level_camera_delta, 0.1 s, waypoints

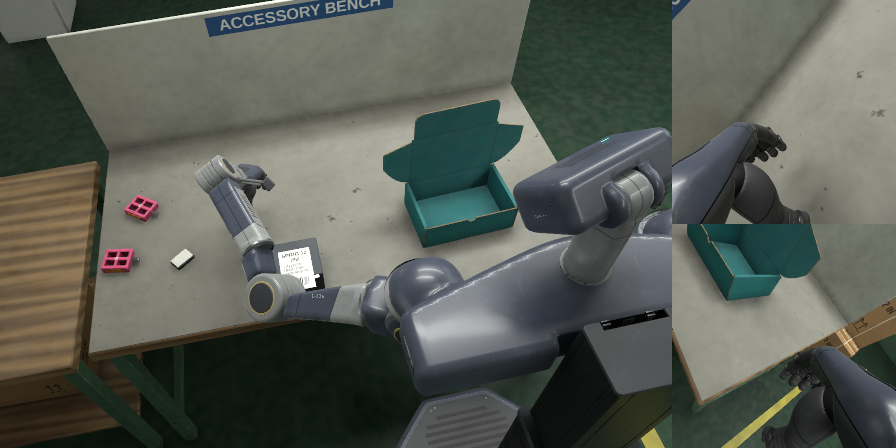R 651 1041 843, 5 100 -7, -65 9 75, 60, tips 15 9 125, 21 84 125, 4 84 125, -13 85 122, -28 87 109. L -269 1053 894, -1 100 0, -22 0 -97, 78, tips 15 0 124, 21 -93 125, 4 -93 125, -12 -94 121, -28 -95 107. Base. Camera 1172, -5 79 61, 100 6 0

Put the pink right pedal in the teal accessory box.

R500500500501500501499t500500500i500500500m500500500l500500500 L500501500500499500501t500499500m500500500l500500500 B497594472
